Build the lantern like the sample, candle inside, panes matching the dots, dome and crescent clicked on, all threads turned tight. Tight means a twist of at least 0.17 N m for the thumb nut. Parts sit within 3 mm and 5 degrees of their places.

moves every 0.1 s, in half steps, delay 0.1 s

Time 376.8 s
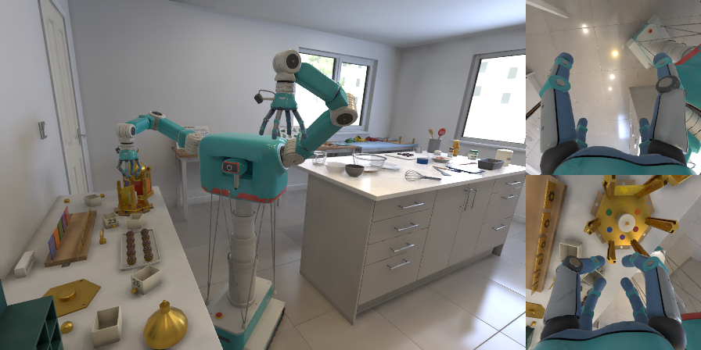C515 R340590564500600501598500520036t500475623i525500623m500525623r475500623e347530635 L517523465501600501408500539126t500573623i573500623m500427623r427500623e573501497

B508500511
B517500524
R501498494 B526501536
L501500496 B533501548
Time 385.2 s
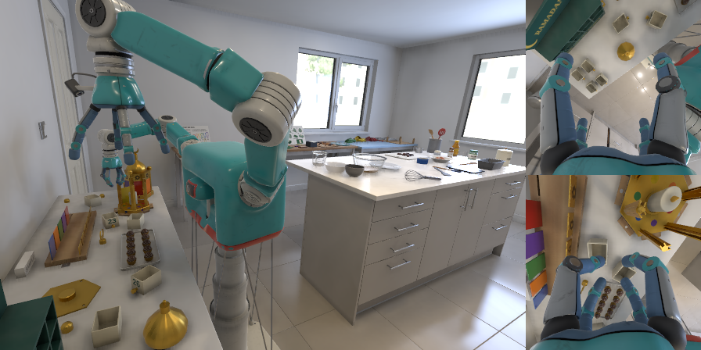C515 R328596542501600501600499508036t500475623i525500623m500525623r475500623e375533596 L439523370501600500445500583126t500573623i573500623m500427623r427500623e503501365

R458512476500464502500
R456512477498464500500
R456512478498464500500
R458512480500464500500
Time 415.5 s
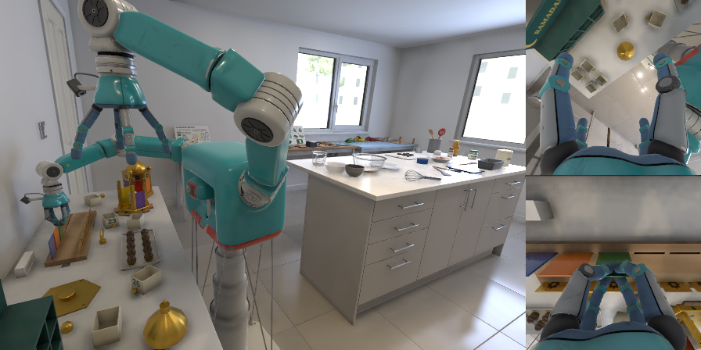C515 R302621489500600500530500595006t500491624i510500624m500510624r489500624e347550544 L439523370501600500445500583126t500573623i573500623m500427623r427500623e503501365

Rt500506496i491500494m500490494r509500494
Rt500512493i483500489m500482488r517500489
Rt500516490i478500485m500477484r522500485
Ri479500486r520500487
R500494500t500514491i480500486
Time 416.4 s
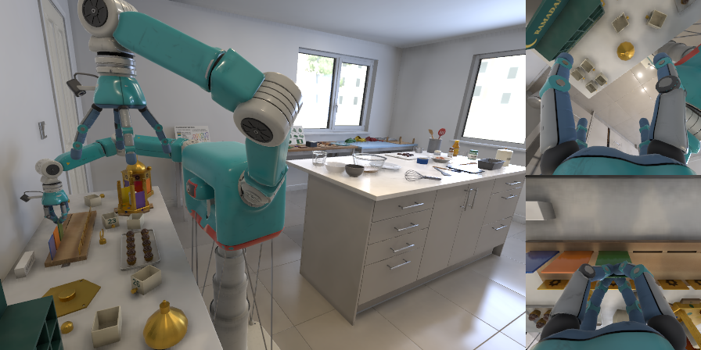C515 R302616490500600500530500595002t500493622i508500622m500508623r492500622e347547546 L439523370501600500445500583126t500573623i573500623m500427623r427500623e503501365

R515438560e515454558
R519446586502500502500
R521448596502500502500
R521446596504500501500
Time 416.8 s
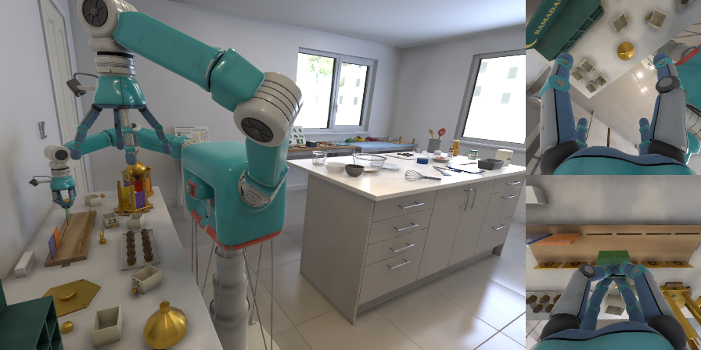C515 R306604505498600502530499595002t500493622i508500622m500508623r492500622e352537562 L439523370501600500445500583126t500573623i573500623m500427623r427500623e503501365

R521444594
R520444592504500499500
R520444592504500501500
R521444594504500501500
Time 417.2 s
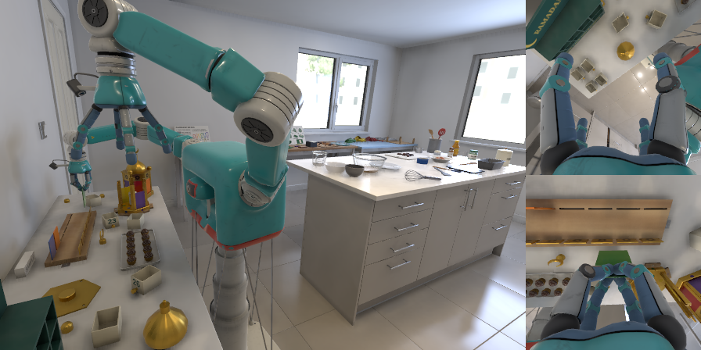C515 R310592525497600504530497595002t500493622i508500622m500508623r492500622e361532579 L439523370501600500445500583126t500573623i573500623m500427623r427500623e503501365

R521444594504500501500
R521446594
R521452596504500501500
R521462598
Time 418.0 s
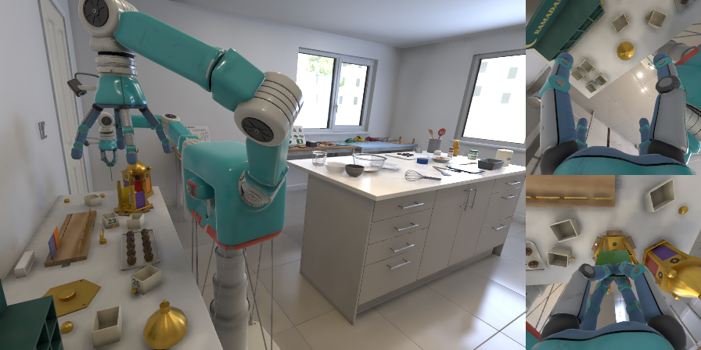C515 R318578565495600508530494595002t500493622i508500622m500508623r492500622e382531600 L439523370501600500445500583126t500573623i573500623m500427623r427500623e503501365

R504502516502502500500
R501502508i480499486r519499488
R501500504
hold
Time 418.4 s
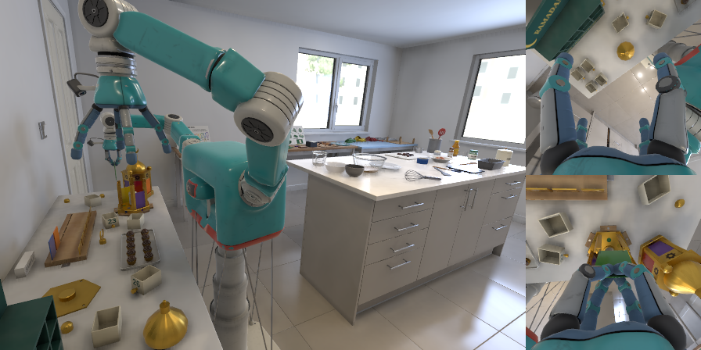C515 R318579568495599509531493595002t500493622i508500622m500508623r492500622e383531601 L439523370501600500445500583126t500573623i573500623m500427623r427500623e503501365

hold
Ri480499486r519499488
Ri480499486r519499488
Ri480499486r519499488
Ri480499486r518499488
Ri480499486r518499488
Ri480499486m501479485r518499488
Ri480499486m501479485r518498488
Ri480498486r518498488
R502502502500500502500i480498486r518498488
R504506501502500502500i480498486m501479486r518498488
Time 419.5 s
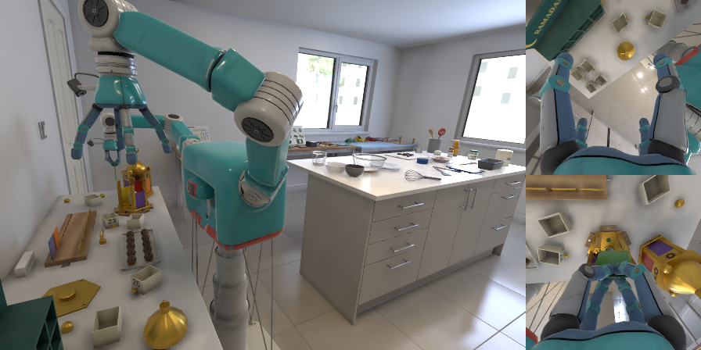C515 R318579568495599509531493595002t500493622i508500622m500508622r492500622e383531601 L439523370501600500445500583126t500573623i573500623m500427623r427500623e503501365

R506508501i480498486m501479486r518498488
R504508499502500502500i480498486r518498488
R504508499i480498486m501479485r518498488
R504508499i480498486m501479485r518498488
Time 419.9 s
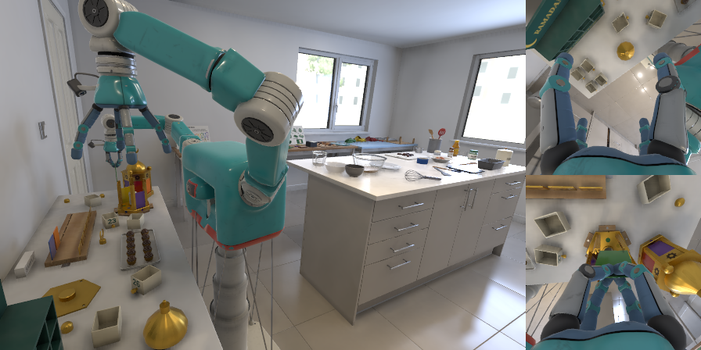C515 R319581568494599511531492595002t500493622i508500622m500508623r492500622e384531601 L439523370501600500445500583126t500573623i573500623m500427623r427500623e503501365

R504510501i480498486m501479485r518498488
R503508504i480498486m501479485r518498488
R502504502i480498486m501479485r518498488
R502502502i480498486m501479485r518498488
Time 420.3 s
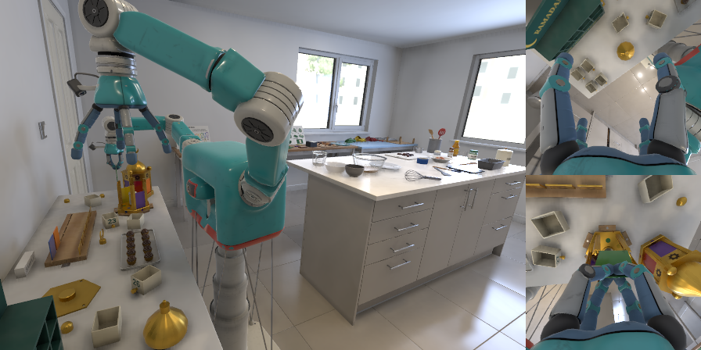C515 R320583568494599511531492595002t500493622i508500622m500508622r492500622e384531602 L439523370501600500445500583126t500573623i573500623m500427623r427500623e503501365

R504502501i480498486m501479485r518498488
R504502499i480498486m501479485r518498488
R504502497i480498486m501479485r518498488
R502502498498500498500i480498486m501479486r518498489
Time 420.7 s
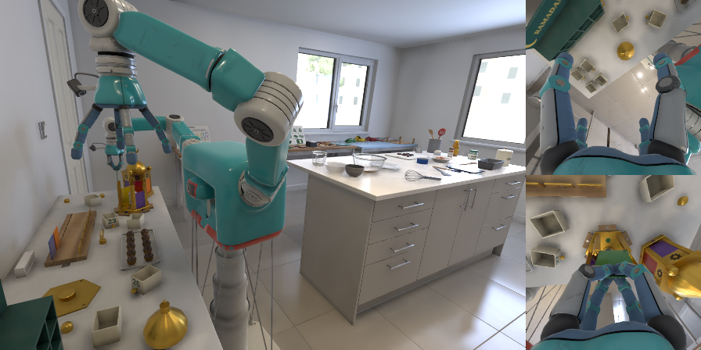C515 R320584568494599511531492595002t500493622i508500622m500508622r492500622e384531602 L439523370501600500445500583126t500573623i573500623m500427623r427500623e503501365

R498502502495500497500i480498486m501479486r518498489
R497502505493500497500i480498486m501479486r518498489
R497502507491500497500i480498486m501479485r518498488
R497504509491500497500i480498486m501479485r518498488
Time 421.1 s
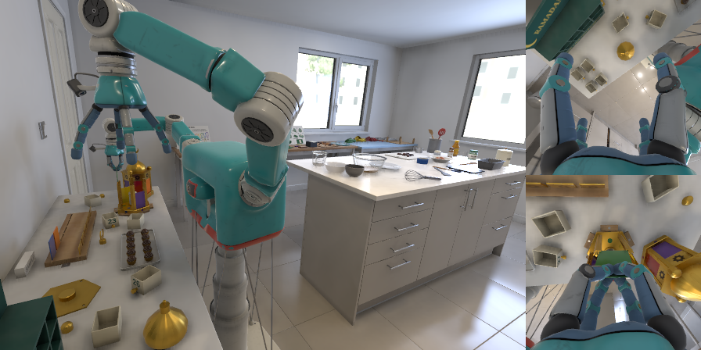C515 R320585568496600507531495595002t500493622i508500622m500508623r492500622e384531602 L439523370501600500445500583126t500573623i573500623m500427623r427500623e503501365

R499504508493500495500i480498486m501479485r518498488
R499506506493500495500i480498486m501479486r518498489
R499506504i480498486m501479486r518497489
R500506502i480498486m501479486r518497489
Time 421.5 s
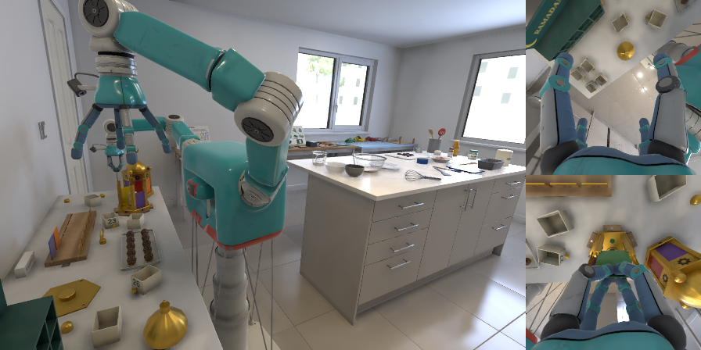C515 R319587570499600502531499595002t500493622i508500622m500508623r492500622e384531602 L439523370501600500445500583126t500573623i573500623m500427623r427500623e503501365

Ri480497486m501479485r518497488
Ri480497486m501479485r518497488
R500496502i480497486m501479485r518497488
Ri480497486m501479486r518497489
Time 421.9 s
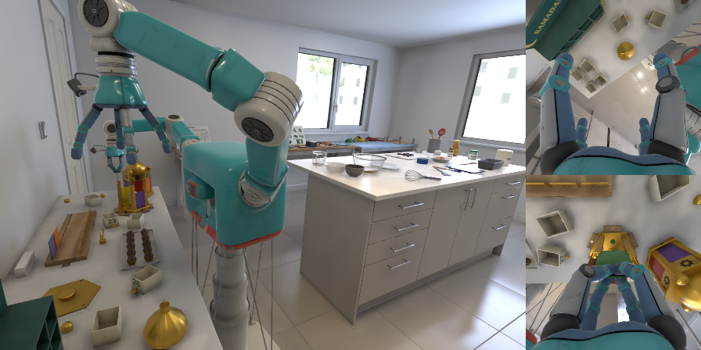C515 R319588570499600502531499595002t500493622i508500622m500508622r492500622e384532602 L439523370501600500445500583126t500573623i573500623m500427623r427500623e503501365

R500502500i480497486m501479486r518497489
R502516500i480497486m501479486r518497489
R502536502i480497486m501479486r518497489
R500558502i480497486m501479486r518497489
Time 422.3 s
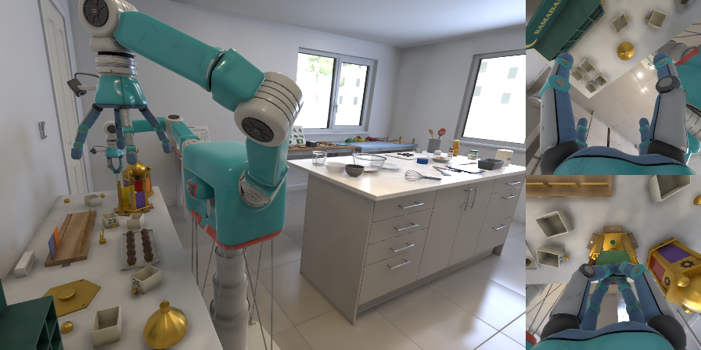C515 R319591570499600502531499595002t500493622i508500622m500508623r492500622e384532602 L439523370501600500445500583126t500573623i573500623m500427623r427500623e503501365

R500574500i480497486m501479485r518497488
R502578500i480497486m501479485r518497488
R502568502i480497486m501479486r518497489
R500548502i480497486m501479486r518497489
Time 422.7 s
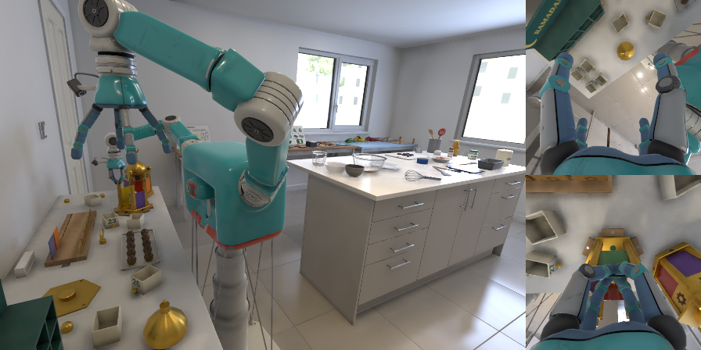C515 R319605570499600502531499595002t500493622i508500622m500508622r492500622e382533601 L439523370501600500445500583126t500573623i573500623m500427623r427500623e503501365

R500530502i480497486m501479486r518497489
R502516502i480497486m501479486r518497489
R502512500i480497486m501479486r518497489
R502510500i480497486m501479486r518497489
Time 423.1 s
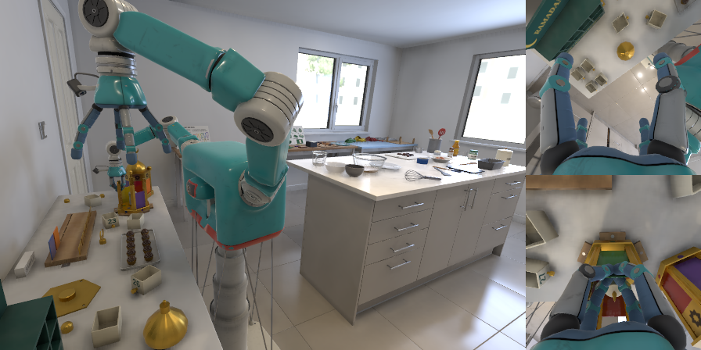C515 R319614570499600501531499595002t500493622i508500622m500508623r492500622e380534600 L439523370501600500445500583126t500573623i573500623m500427623r427500623e503501365

R500510502i480497486m501479486r518497489
R500510502i480497486m501479486r518497489
R502508500t500515491i480497486m501479486r518497489
Ri480497486m501479486r518497489
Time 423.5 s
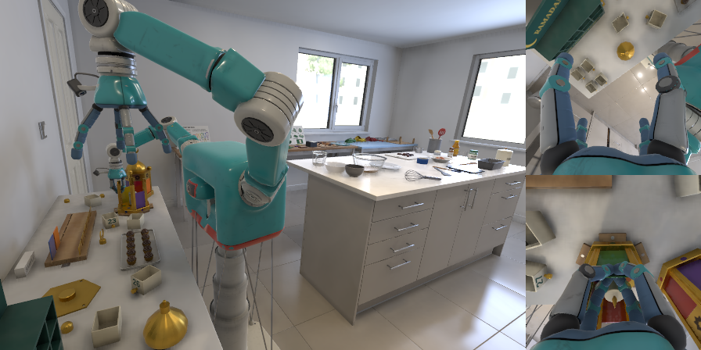C515 R319617570499600502531499595002t500493622i508500622m500508623r492500622e379535599 L439523370501600500445500583126t500573623i573500623m500427623r427500623e503501365

Rt500514491i480497486m501479486r518497489
Ri480497486m501479486r518497489
Ri480497486m501479486r518497489
Rt500509495i487498492m501487492r511498494
Rt500502499i498500499m500498499r502500499
R502498500t500499500i501500500m500501500r499500500
R502496500t500498500i502500500m500502500r498500500
R502492500t500497500i503500500m500503500r497500500
R500482502t500494500i506500500m500507500r494500500
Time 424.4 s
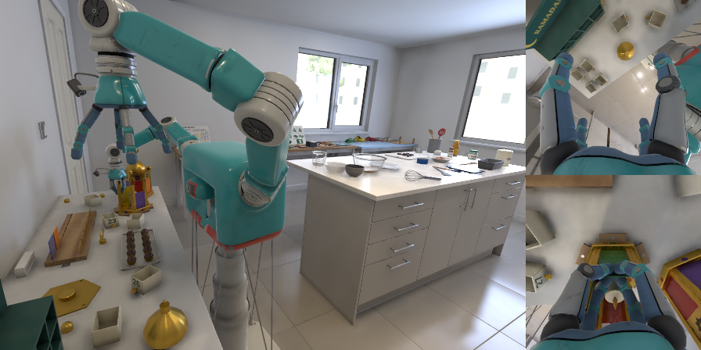C515 R319616570499600502531499595007t500490623i511500623m500511623r489500623e379535600 L439523370501600500445500583126t500573623i573500623m500427623r427500623e503501365

R500466502t500484500i516500500m500516500r484500500
R500446500t500486500i514500500m500513500r486500500
R500426498t500491500i510500500r491500500
R501410496i504500500
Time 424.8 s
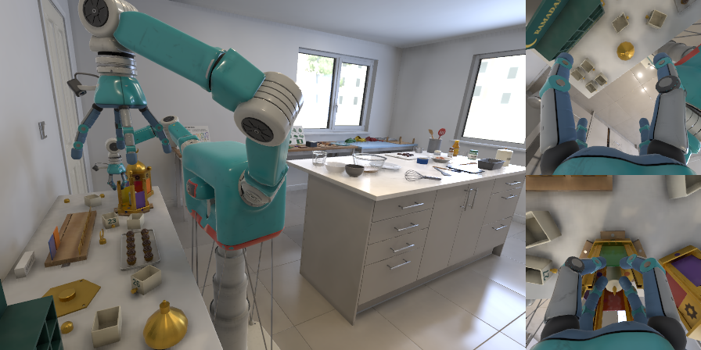C515 R319605570499600501531499595035t500475623i524500623m500524623r476500623e382533601 L439523370501600500445500583126t500573623i573500623m500427623r427500623e503501365

R499412482m500501500
R497436452
R492470422498500498500
R492502408
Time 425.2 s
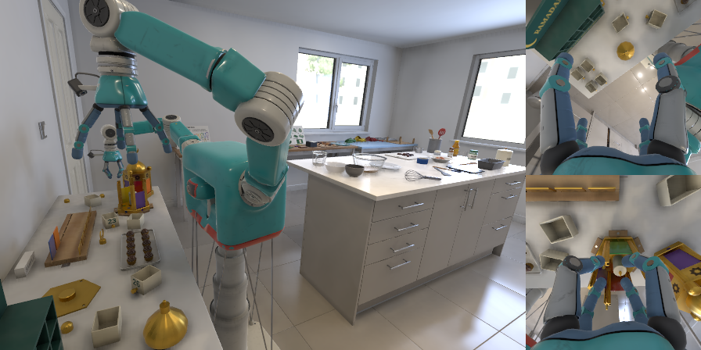C515 R318592560499600501531499595036t500475623i525500623m500525623r476500623e379532599 L439523370501600500445500583126t500573623i573500623m500427623r427500623e503501365

R491520404e451500457
R493524402
R493518400
R493520402
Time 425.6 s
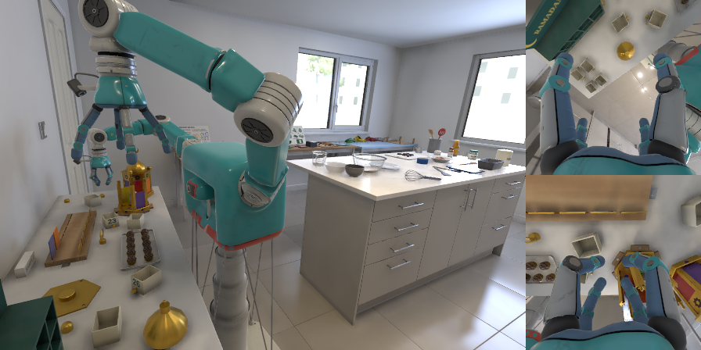C515 R316597538500600501531499595036t500475623i525500623m500525623r476500623e368532588 L439523370501600500445500583126t500573623i573500623m500427623r427500623e503502365

R493518402
R493518400498498500500
R493518400
R493518402
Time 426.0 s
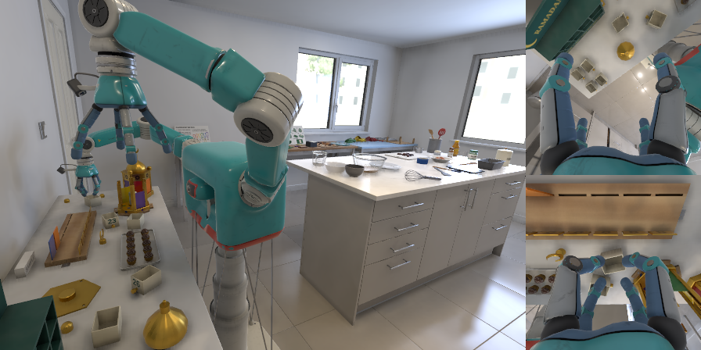C515 R315601516500600500530500595036t500475623i525500623m500525623r476500623e357535573 L439523370501600500445500583126t500573623i573500623m500427623r427500623e503501365

R493516402
R493516402e469508416
R493516402498500500500
R493516402
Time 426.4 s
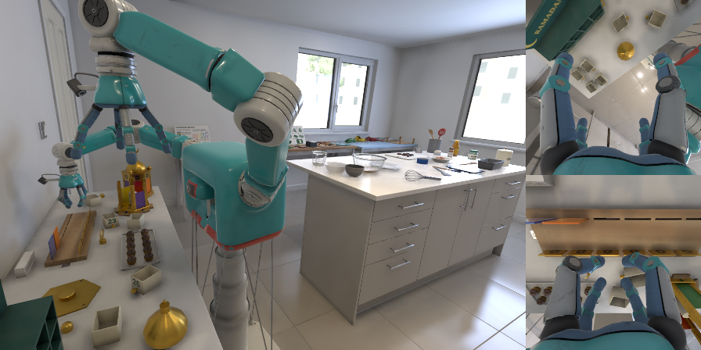C515 R313605494500600500530500595036t500475623i525500623m500525623r476500623e350537554 L439523370501600500445500583126t500573623i573500623m500427623r427500623e503501365

R494518408
R494518420
R497516440
R498514464
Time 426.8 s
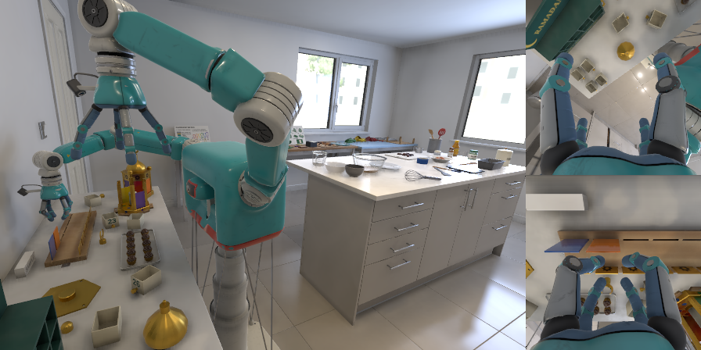C515 R311610476500600500530500595036t500475623i525500623m500525623r476500623e348542537 L439523369501600500445500583126t500573623i573500623m500427623r427500623e503501365

R499510482
R501504492
R502500498
hold
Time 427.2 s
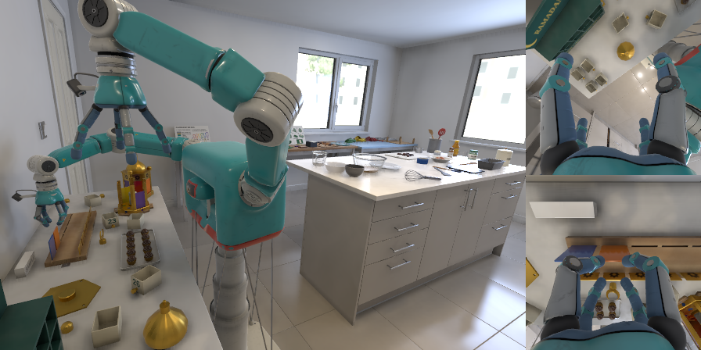C515 R311612473500600500530500595036t500475623i525500623m500525623r476500623e347543534 L439523370501600500445500583126t500573623i573500623m500427623r427500623e503501365

hold
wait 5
R500506500t500504500i496500500m500495500r504500500
R500516502
R500526502t500504500m500495500
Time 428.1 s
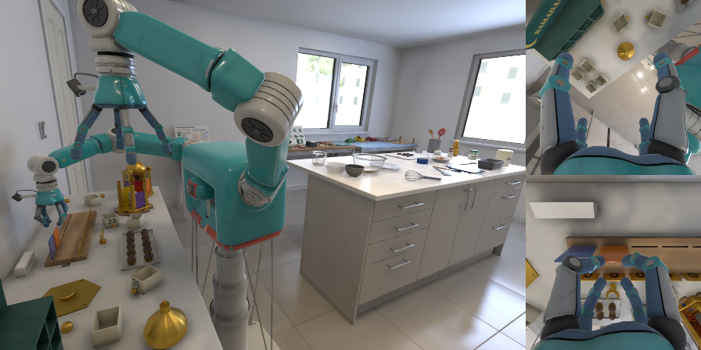C515 R311613473500600500530500595033t500477623i524500623m500523623r477500623e347544534 L439523370501600500445500583126t500573623i573500623m500427623r427500623e503501365

R500532502t500504500i496500500m500495500r504500500
R500530502t500504500i496500500m500495500r504500500
R500520500500500500500t500504500i496500500m500495500r504500500
R500508502t500504500i496500500m500495500r504500500
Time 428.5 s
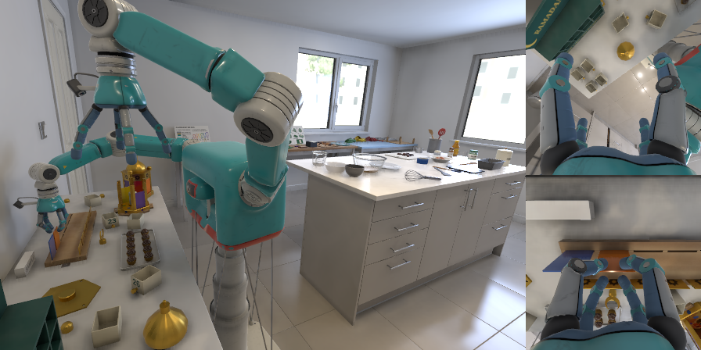C515 R311620473500600500530500595022t500482623i519500623m500517623r481500623e347548533 L439523370501600500445500583126t500573623i573500623m500427623r427500623e503501365

Rt500504500i496500500m500495500r504500500
Rt500504500i496500500m500495500r504500500
Rt500504500i496500500m500494500r504500500
Rt500504500i496500500m500494499r504500500
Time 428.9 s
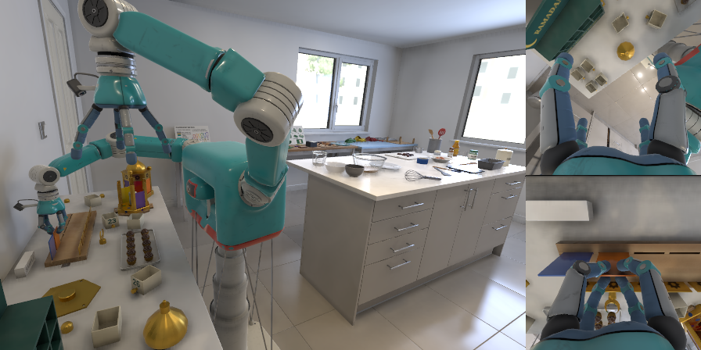C515 R311621473500600500530500595012t500487623i515500623m500512623r486500623e347548533 L439523370501600500445500583126t500573623i573500623m500427623r427500623e503501365

Rt500504500i496500500m500494499r504500500
Rt500505500i495500500m500496500r505500500
Rt500499500i495500500m500499500r505500500
R502498500i499500500r505500500
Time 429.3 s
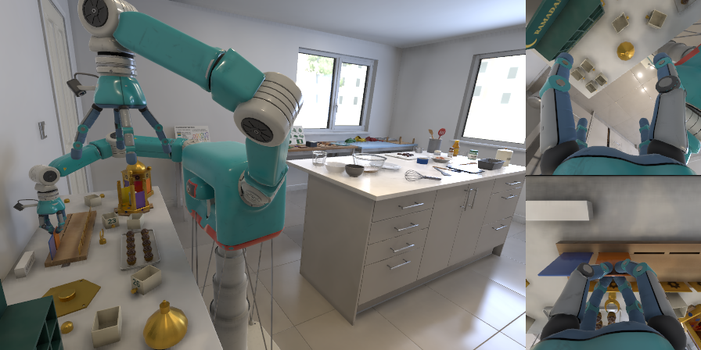C515 R311620473500600500530500595005t500490624i511500624m500509624r490500623e347548533 L439523370501600500445500583126t500573623i573500623m500427623r427500623e503501365

R502496500t500505497i495500497m500492496r505500497
R502486502t500513494i487500492m500484491r512500492
R501470506500498500500t500517490i479500486m500477484r519500486
R503448518500494500500t500516490i478500485m500476483r520500485
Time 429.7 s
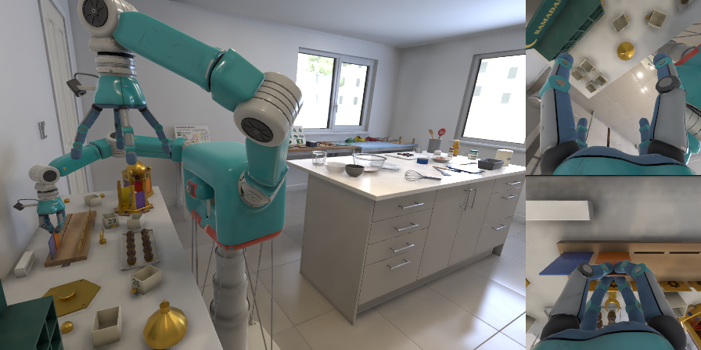C515 R311619473500600500530500596003t500491623i509500623m500507624r492500623e347547534 L439523370501600500445500583126t500573623i573500623m500427623r427500623e503501365

R508436535498490500500t500515491i480500486r520500486
R514440567498484498500i480500487m500477484
R516450593498478498500r519500487
R518452600498476498500
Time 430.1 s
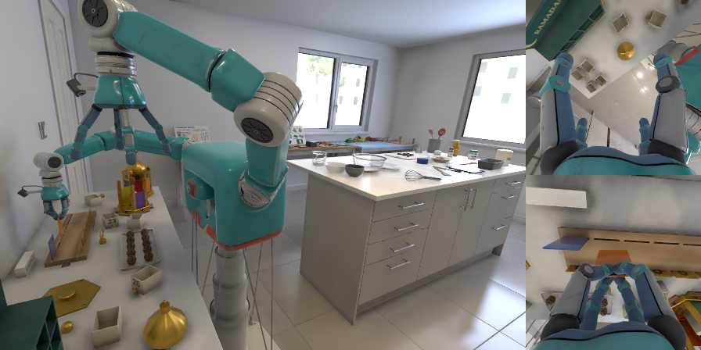C515 R313607484501600499520501598001t500492622i509500622m500507623r493500622e349539550 L439523369501600500445500583126t500573623i573500623m500427623r427500623e503501365

R520452600498474498500e529468595
R519450598500472498500
R519450598499474496500
R519450598497474496500
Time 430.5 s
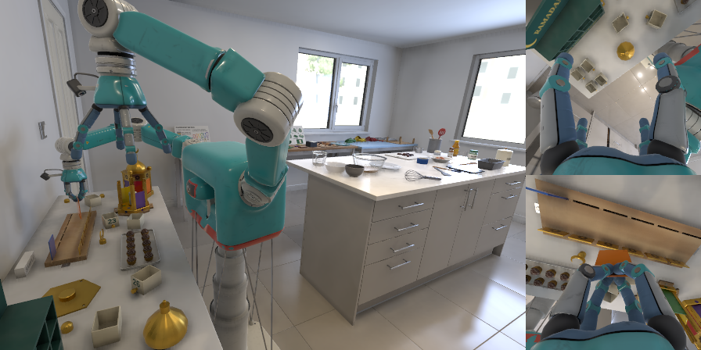C515 R316597506502600498500502600001t500492622i509500622m500507623r493500622e356533570 L439523370501600500445500583126t500573623i573500623m500427623r427500623e503501365

R519450598497474496500
R519450598500474498500
R517450599500472498500
R518452600499472496500
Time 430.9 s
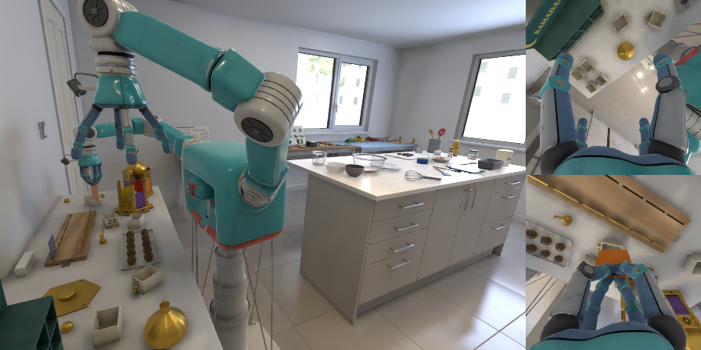C515 R320586528504600497480504598001t500492622i509500622m500507623r493500622e367531586 L439523370501600500445500583126t500573623i573500623m500427623r427500623e503501365

R520456600499474496500
R520464602500474498500
R521472606500472498500
R521484608499472496500
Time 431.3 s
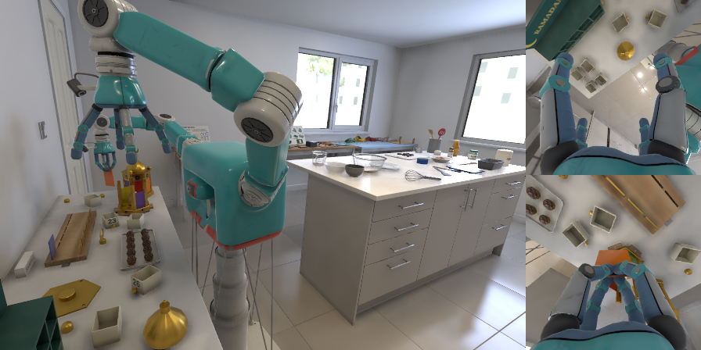C515 R324578550506600497460505592001t500492622i509500622m500507623r493500622e379531598 L439523370501600500445500583126t500573623i573500623m500427623r427500623e503501365

R521494608499474496500
R519498608499474496500
R521498606500474498500
R519500596500478498500e540510524
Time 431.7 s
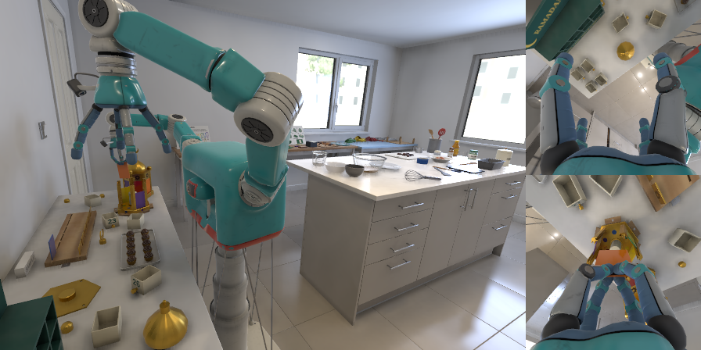C515 R329577574509600498443507582001t500492622i509500622m500507623r493500622e391531606 L439523370501600500445500583126t500573623i573500623m500427623r427500623e503501365

R517502582500482498500
R511502555500488498500
R507502533502494500500
R503500518502496500500
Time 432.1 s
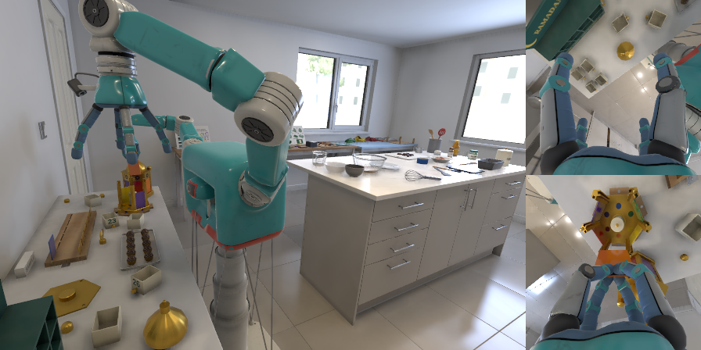C515 R332578590511599499434508575001t500492622i509500622m500507623r493500622e396533608 L439523370501600500445500583126t500573623i573500623m500427623r427500623e503501365

R501500508
hold
R500498500
hold
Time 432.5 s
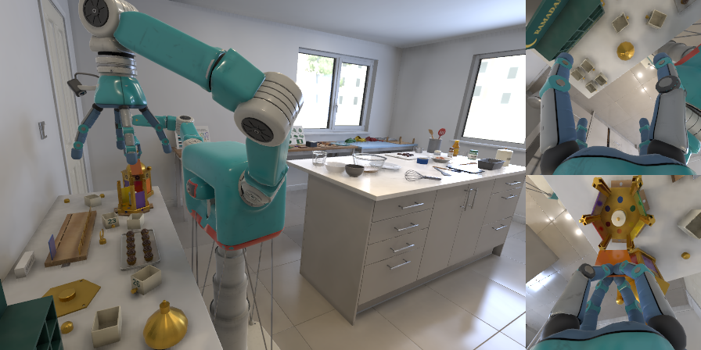C515 R332578592511599500433508574001t500492622i509500622m500507623r493500622e396532608 L439523370501600500445500583126t500573623i573500623m500427623r427500623e503501365

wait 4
R502500502
R502504502500502502500
R501508504
R501508504
R501508504500502502500
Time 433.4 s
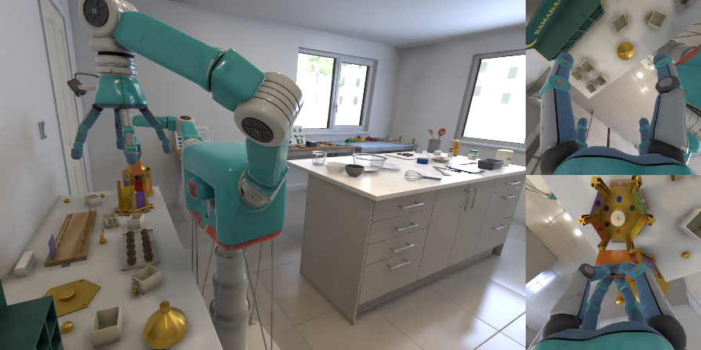C515 R332580592510599500433507574001t500492622i509500622m500507623r493500622e397533609 L439523370501600500445500583126t500573623i573500623m500427623r427500623e503501365

R501510504
R503510504
R503508504
R500504502
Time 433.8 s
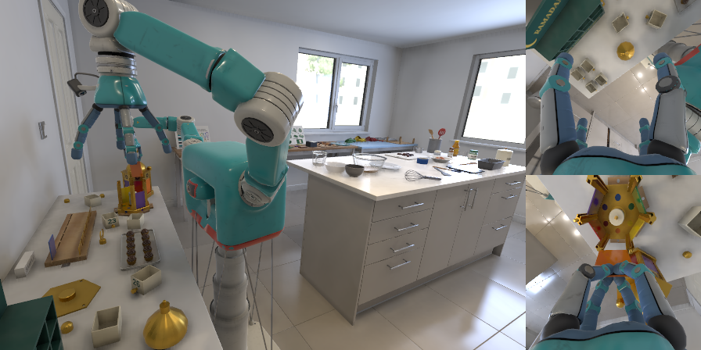C515 R332583593509600500434506575001t500492622i509500622m500507623r493500622e398533609 L439523370501600500445500583126t500573623i573500623m500427623r427500623e503501365

R500502502
R500502502
R498502502
R498502502
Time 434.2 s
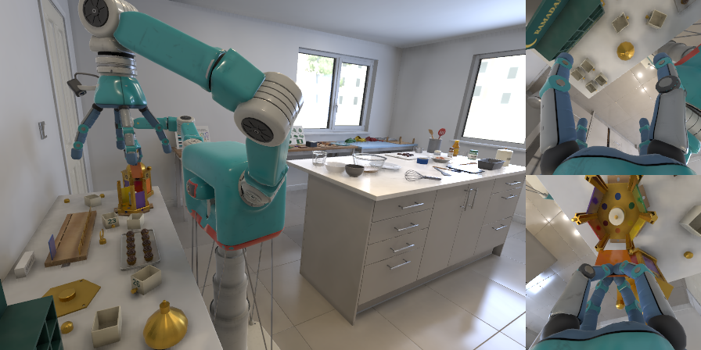C515 R332584593509600500434506575001t500492622i509500622m500507623r493500622e397533609 L439523370501600500445500583126t500573623i573500623m500427623r427500623e503501365

R498502500500500502500
R502502500501500506500
R506502499501500508500
R508502499499500508500
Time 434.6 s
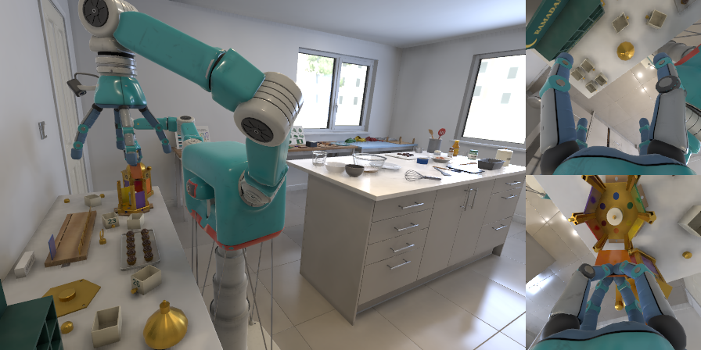C515 R331585593507600500434505575001t500492622i509500622m500507623r493500622e398533609 L439523370501600500445500583126t500573623i573500623m500427623r427500623e503501365

R508504499499500508500
R508506501501500508500
R508506501501500508500
R506506501499500506500
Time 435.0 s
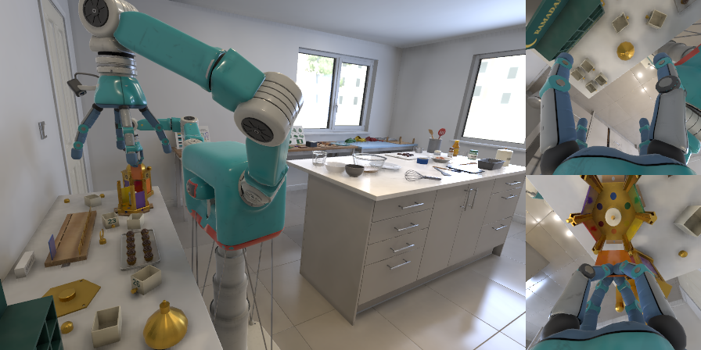C515 R333586593500600500434500575001t500492622i509500622m500507623r493500622e403533611 L439523370501600500445500583126t500573623i573500623m500427623r427500623e503501365

R504506501501500504500
R502504502500500502500
hold
hold
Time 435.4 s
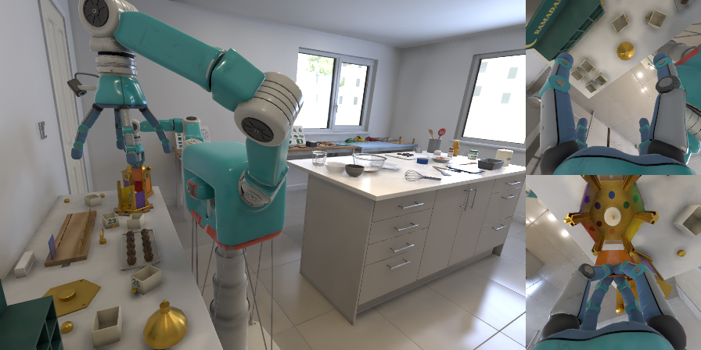C515 R333588593498600500434498575001t500492622i509500622m500507623r493500622e405533612 L439523370501600500445500583126t500573623i573500623m500427623r427500623e503501365

R500510500
R500528500
R502552500e496506501
R502570500i480501487m501476483e492508499
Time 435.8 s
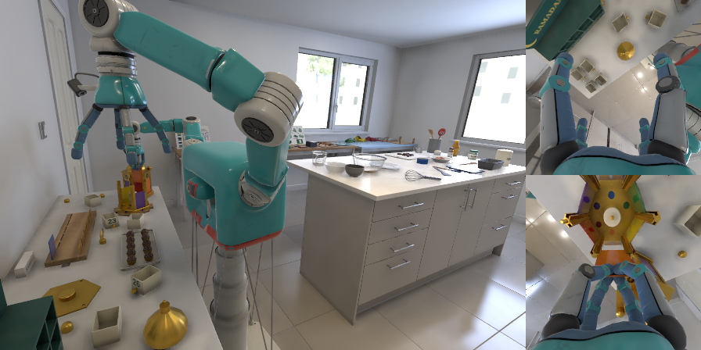C515 R333593593498600500434498575001t500492622i509500622m500507623r493500622e404534612 L439523370501600500445500583126t500573623i573500623m500427623r427500623e503501365

R500578502e488504498
R500574502e485502496
R502554500
R502534500
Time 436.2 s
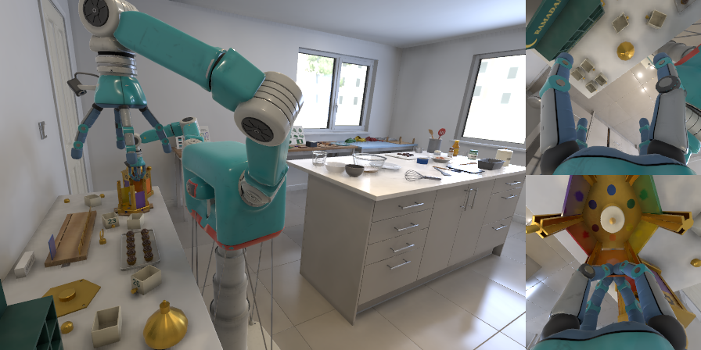C515 R333609593498600500434499575001t500492622i509500622m500507623r493500622e401534611 L439523370501600500445500583126t500573623i573500623m500427623r427500623e503501365

R500520500
R500512502
R502510502
R502510500
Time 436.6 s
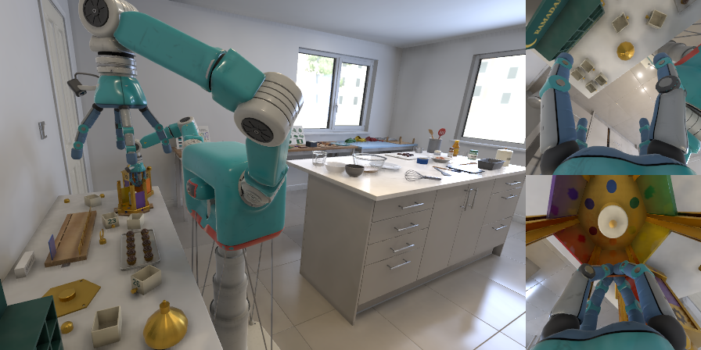C515 R333614593498600500434498575001t500492622i509500622m500507623r493500622e400534610 L439523370501600500445500583126t500573623i573500623m500427623r427500623e503501365

R500510500
R500508500
R500504500
hold
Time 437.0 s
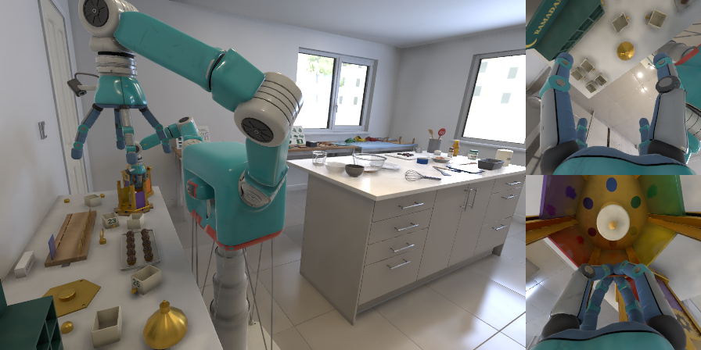C515 R333616593498600500434498575001t500492622i509500622m500507623r493500622e399534610 L439523370501600500445500583126t500573623i573500623m500427623r427500623e503501365

R502498502
hold
Rt500511494i485501491m501481488r515501491
Rt500504498i495500497m500493496r505500497
R500496500t500499500i501500500m500501500r499500500
Rt500498500i502500500m500502500r498500500
R500494500t500497500i503500500m500503500r497500500
